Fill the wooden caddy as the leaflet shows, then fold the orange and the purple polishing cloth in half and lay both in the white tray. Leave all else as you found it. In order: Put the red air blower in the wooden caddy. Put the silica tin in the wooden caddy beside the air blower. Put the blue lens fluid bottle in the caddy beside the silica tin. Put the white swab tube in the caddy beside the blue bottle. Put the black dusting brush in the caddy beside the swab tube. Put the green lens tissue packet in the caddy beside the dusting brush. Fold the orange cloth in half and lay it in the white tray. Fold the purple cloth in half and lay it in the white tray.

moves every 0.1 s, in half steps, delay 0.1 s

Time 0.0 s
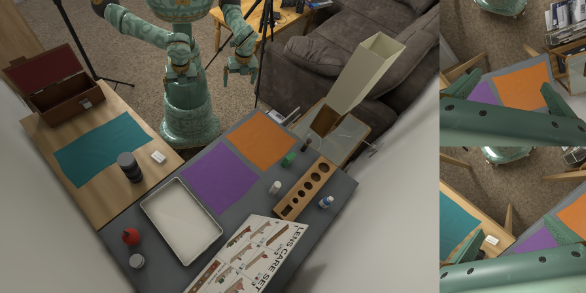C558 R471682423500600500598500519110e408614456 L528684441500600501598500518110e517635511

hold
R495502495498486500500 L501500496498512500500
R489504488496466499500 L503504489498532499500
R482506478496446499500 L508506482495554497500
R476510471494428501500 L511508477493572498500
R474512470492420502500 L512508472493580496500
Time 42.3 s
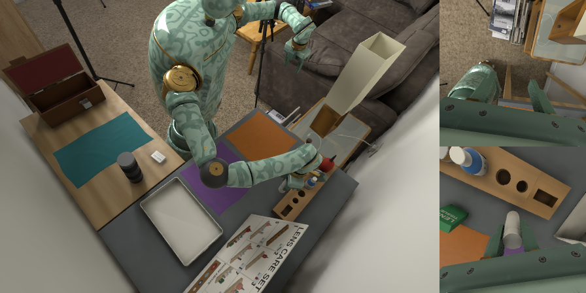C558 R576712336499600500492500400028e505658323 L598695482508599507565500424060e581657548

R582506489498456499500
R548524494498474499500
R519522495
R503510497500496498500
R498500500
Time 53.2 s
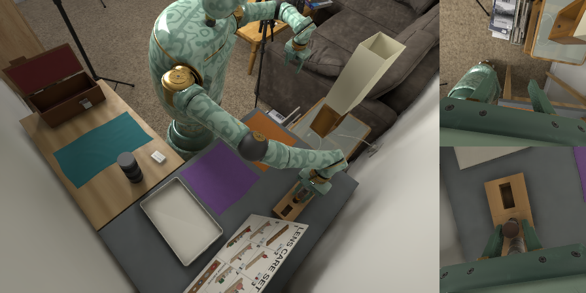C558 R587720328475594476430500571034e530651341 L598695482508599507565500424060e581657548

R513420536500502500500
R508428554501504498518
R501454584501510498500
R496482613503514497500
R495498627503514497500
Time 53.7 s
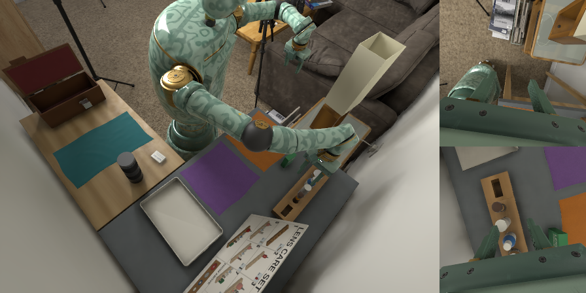C558 R589703346476595478435501576052e532639344 L598695482508599507565500424060e581657548

R497504627503514497500
R496524614503514497500
R496544596503512497500
R496552559
R498548525e512520515
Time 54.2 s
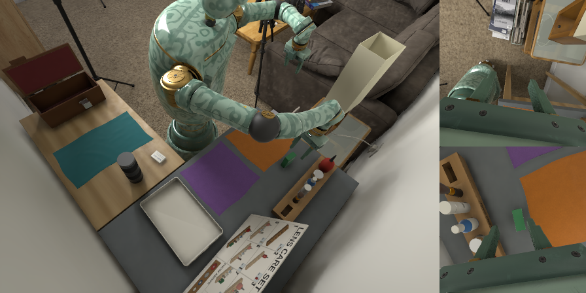C558 R588709371476595482442501582052e537639350 L598695482508599507565500424060e581657548

R498530507e506512507
hold
hold
hold
R493524496500500500486
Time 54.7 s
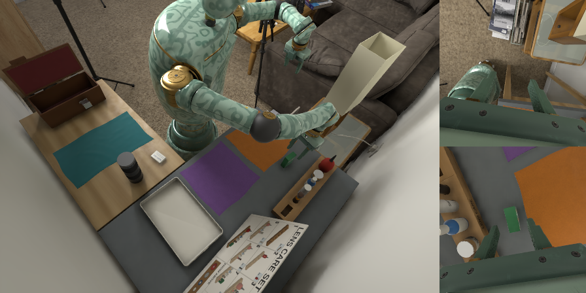C558 R588714373476596483443500582052e538642352 L598695482508599507565500424060e581657548

R485548491500498500500
R483554490
R487542491500498500500
R493526496
R498510499500500500481
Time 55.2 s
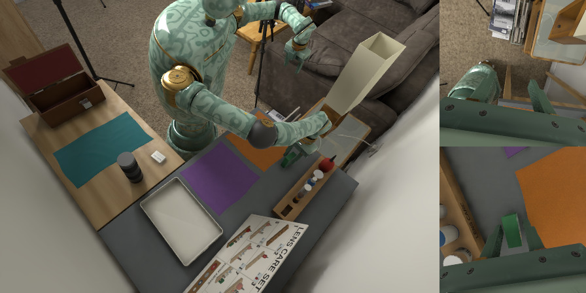C558 R585725371476595483441500581038e537648350 L598695482508599507565500424060e581657548

R500502498
R498496499
R493474496
R483454490500498500500
R451452471500496500500
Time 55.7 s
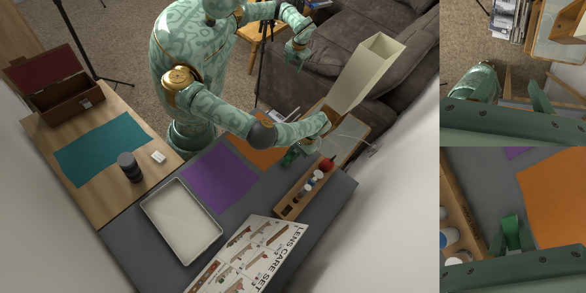C558 R584722370476596483441500581021e537647349 L598695482508599507565500424060e581657548

R421464448500494500500
R408476429500492500500
R412482415500492502500
R441482399500492502500
R477482384500490502500
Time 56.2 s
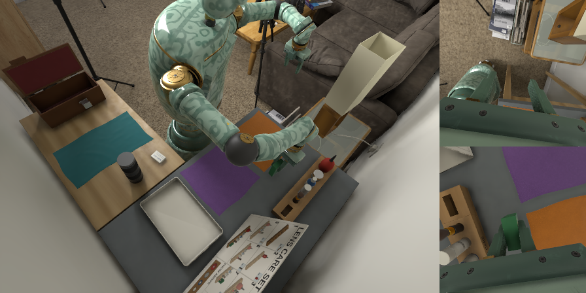C558 R564714351478596481436500577022e515639328 L598695482508599507565500424060e581657548

R511484380500492502500
R534486382499494502500
R546490387498494500500
R544496396498494500500
R531512426498494499500
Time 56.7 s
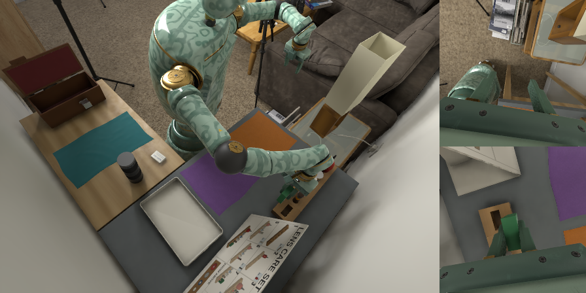C558 R571711323478596481431499573022e512642326 L598695482508599507565500424060e581657548

R519524460498496499500
R508520483
R503508495
hold
hold
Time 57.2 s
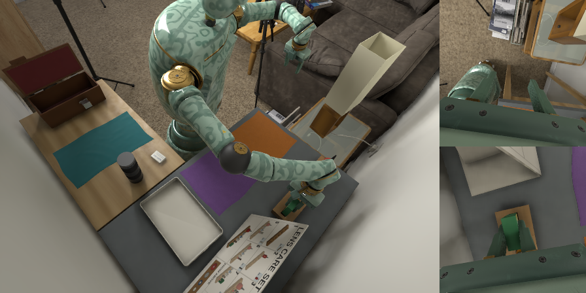C558 R575715315479595479430500571022e516646328 L598695482508599507565500424060e581657548

R500502502
R500508502
R500510502
R498512500
R498514500
R498516500
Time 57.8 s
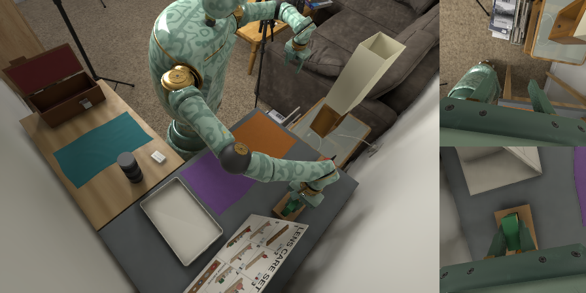C558 R575717315479595479430500571022e516647328 L598695482508599507565500424060e581657548

hold
R500502502
hold
hold
R500512500
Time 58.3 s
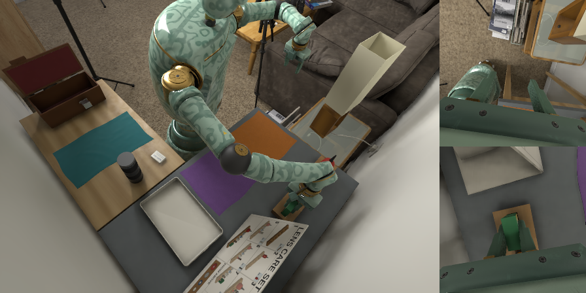C558 R575719315479595479430500571022e517649328 L598695482508599507565500424060e581657548

R500522500
R500520500
R500508500500500498510
hold
R498496500500500500500 L497500497500500500470
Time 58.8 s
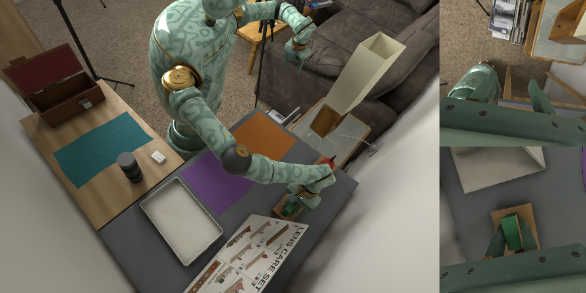C558 R575723315479596479430500571032e517651329 L598695482508599507565500424060e581657548

R503474505 L492510475
R509450510500498500500 L482522447499500502500
R504428517502490501500 L475536418497498503500
R495424528507476504500e490454492 L468546397495498503500
R484446543514452507500 L463550386495498503500
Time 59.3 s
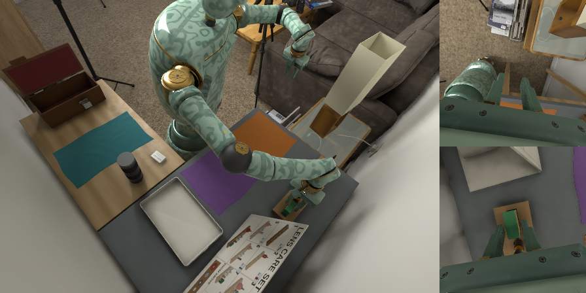C558 R576714318480596479428500569032e517646328 L595700472507600506566500424030e585661539

R473474556519432510500 L462550384495498505500e520550392
R467492564521420511500 L462550384e509552388
R465498567521418509500 L462552384495498503500e497552389
R465500567521418509500 L463550386495498503500e486550396
R465502567518418508500 L465546393495498503500e479548402
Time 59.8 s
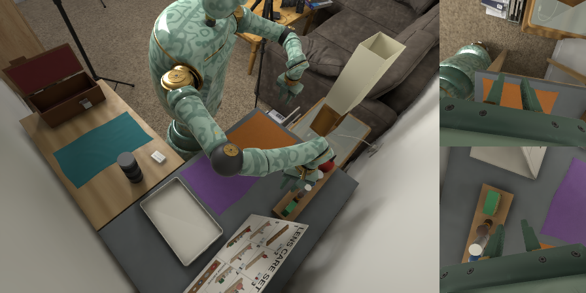C558 R569706334485597484401486508032e508643323 L585715438502600503567501426030e589675505

R465502567518418508500 L472536414
R465500567518418506500 L481526441496500501500
R466500569516416506500 L490514469496500501500
R466500569516416504500 L496504491
R465500567516416504500
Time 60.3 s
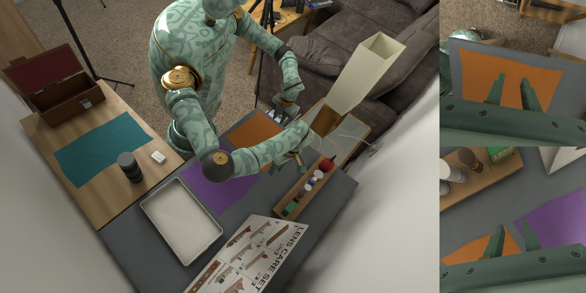C558 R561707349489599488420484442032e504646321 L580722422500600501567501426030e586681492

R465500565515418502500
R467500566513418501500
R467500566511418501500
R467500566511416501500
R467500566510418499500
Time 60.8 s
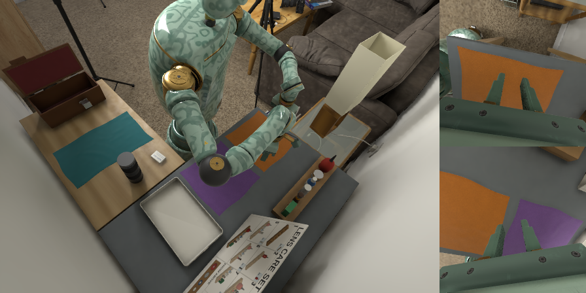C558 R552707367494600493485493401032e502651321 L580722422500600500567500426030e586681492

R465504567510418498500
R467512566508418498500
R471538557508428498500
R476564545506442499500
R484568527503466497500
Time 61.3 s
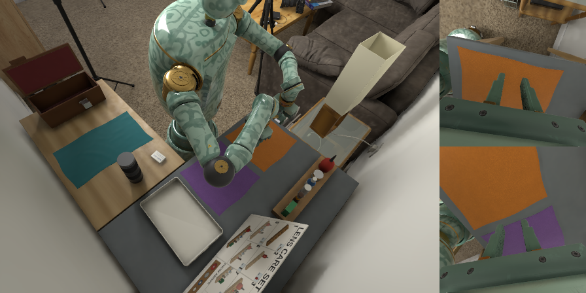C558 R543710383499600498555499417032e505660323 L580722422500600500567500426030e586681493

R494554510
R498530500
hold
R500500500500500500500
hold
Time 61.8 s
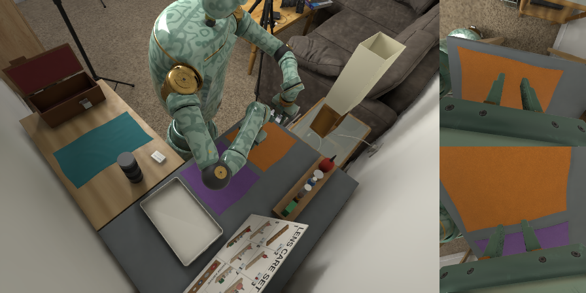C558 R541722387500600500567500426032e503669325 L580722422500600500567500426030e586681493

R500502500 L500504500
R500522502 L500522502
R501542504 L499544504
R501554506500498500500 L497556505
R501554506 L499556504
R499542504 L499544502e477534506
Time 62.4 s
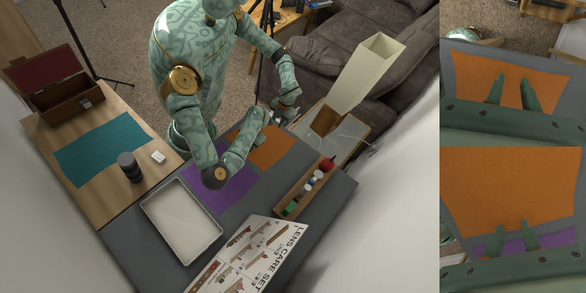C558 R542731388499600500568501427032e502676327 L580732422500600500567500426030e581688494

R498528500 L499530502e482526503
R498514500 L500514502
R500510500500500500497 L500508502
R500510500500500500492 L500510502500500500492
R500510498
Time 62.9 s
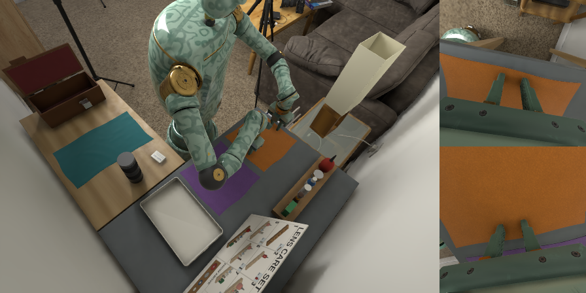C558 R542735388500600500568500427030e501678328 L580736422500600500567500426030e579691494

R500510498500500500492 L502508500500500500492
hold
R501510498500500500492 L502508500500500500492
hold
R501510498498500500495 L502508500500500500496
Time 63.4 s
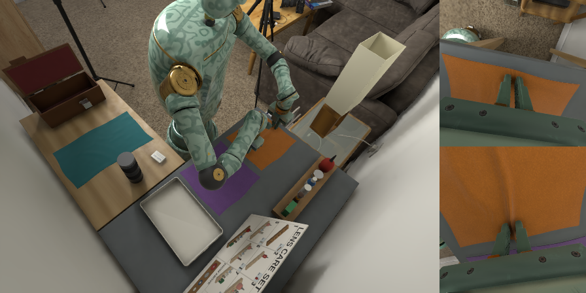C558 R542735388500600500568500427012e501678328 L579736423500600500567500426009e579691494

hold
R501510498500500500497 L502508500500500500497
hold
hold
hold
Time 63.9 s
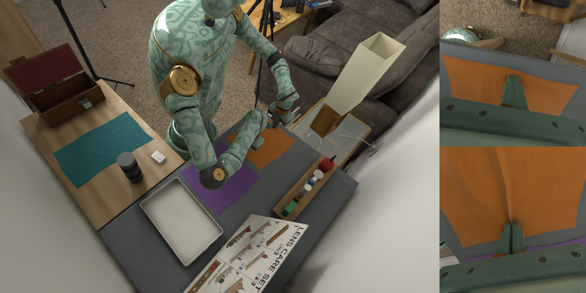C558 R542735388500600500568500427002e502678328 L579736423500600500567500426000e579691494

R501510498500500500497
hold
hold
L502498500
L502486500500500500536
L500486500
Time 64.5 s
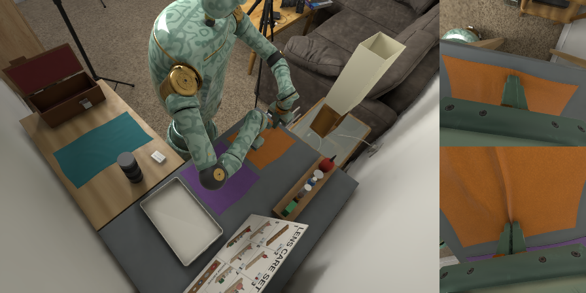C558 R542735388499600500568501427002e502678328 L580735423500600500567500426018e580690494

L500492500
L500504500
L502512500
L500516500
L500514500
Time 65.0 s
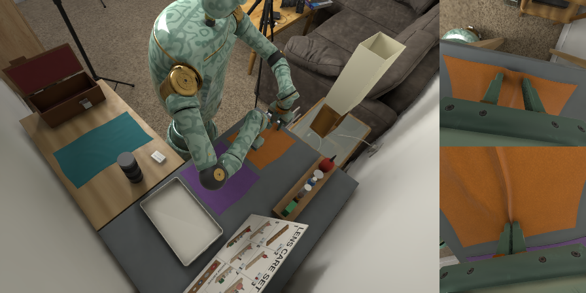C558 R542735388500600500568500427002e502678328 L580736423500600500567500426036e580690494

L500510498
hold
L500510500500500500492
hold
L502510500498500500492
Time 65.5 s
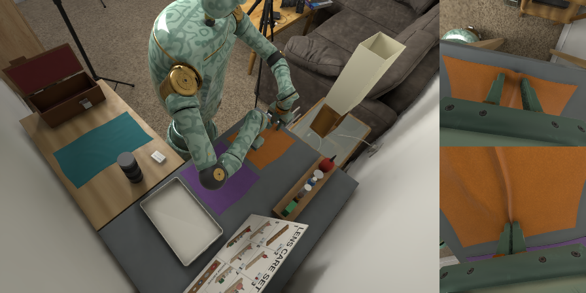C558 R542735388500600500568500427002e502678328 L579736423501600500567500426029e580691494

hold
L502510500500500500492
hold
L502510500500500500492
hold
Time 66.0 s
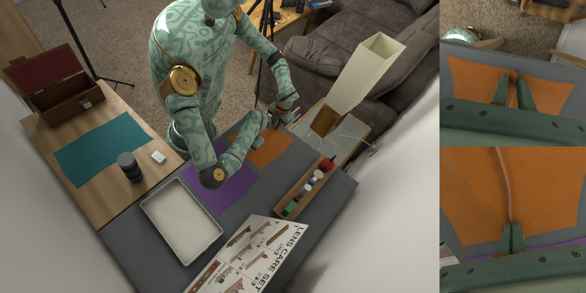C558 R542735388500600500568500427002e502678328 L579736423500600500567500426010e580691494

L502510500500500500496
hold
L500510500500500500497
hold
hold
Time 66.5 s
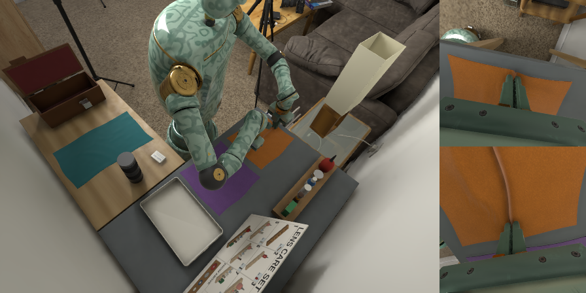C558 R542735388500600500568500427002e502678328 L580736423501600500567499426002e580691494

hold
L500510500500500502497
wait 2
R501482498 L498484500
R504452499 L498454499
R502418501 L498418499
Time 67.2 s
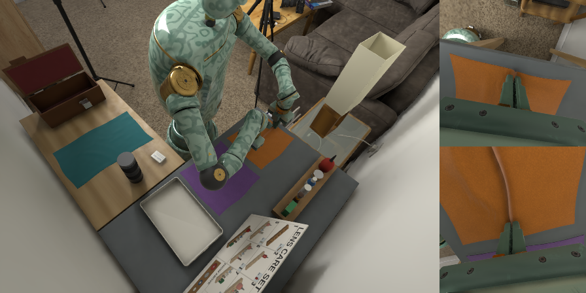C558 R542733388500600500568500427002e502678328 L580734422500600500568500426002e580690494

R499400502 L496398501e537430491
R499392502 L498390500e537422491
R500392502 L500392500e533414492
R508394508498502500500 L510396506498500500500e529414501
R521400517498502499500 L522400515495502497500e524424514
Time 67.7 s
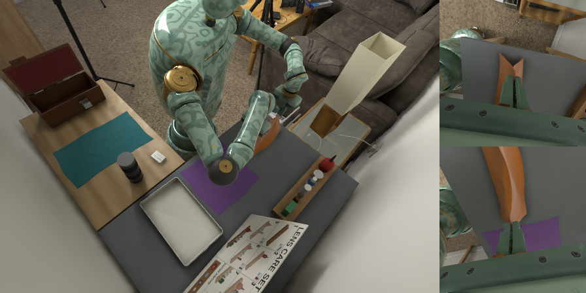C558 R543706388500600500568500427002e508660325 L580707422500600500568500426002e590672492

R546420536493504496500 L549422531492504494500e518452539
R569442553487506491500 L575444545489504490500e511482559
R582458564485506489500 L590462553487506489500
R585466565486506487500 L592468555487506489500
R584468561486506487500 L592468553486506487500
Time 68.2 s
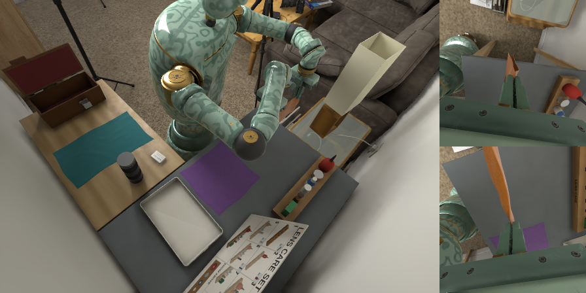C558 R558689400506599490565489425002e526642336 L597690433507599491564488424002e594661504

R581472558488506486500 L588470552486506487500
R566478549491504488500 L571478544489504488500e491520537
R548484535494502491500 L549484531494502491500e493518520
R523492517497500495500 L524490513497502495500e496510507
R507498504 L507496502
